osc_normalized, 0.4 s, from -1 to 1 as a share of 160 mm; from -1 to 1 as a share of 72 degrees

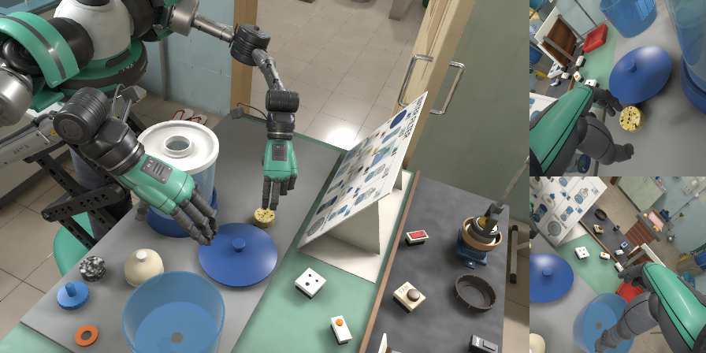R 528 -380 269, 3 1 -100, 97 26 3, 96, tips 15 -12 123, 21 106 124, 4 106 125, -13 107 122, -28 104 102. L 568 -64 77, -1 0 -100, -45 89 0, 55, tips 15 -12 125, 24 -82 126, 6 -82 125, -10 -40 66, -22 -40 59. Base. Camera 812 -761 800, -26 70 -67, 90 42 9

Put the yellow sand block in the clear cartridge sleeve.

[0.000, 0.000, 0.000, 0.000, 0.000, 0.000, -1.00, 0.000, 0.000, 0.000, 0.000, 0.000, 0.000, 0.000, 0.000, 0.000, 0.000, 0.000, 0.000, 0.000, 0.000, 0.000, 0.026, -0.139, -0.058, 0.004, 0.001, -0.010, -0.15, 0.000, 0.000, 0.000, 0.000, 0.000, 0.000, 0.000, 0.000, 0.000, 0.000, 0.000, 0.000, 0.000, 0.000, 0.000, 0.000, 0.000, 0.000]
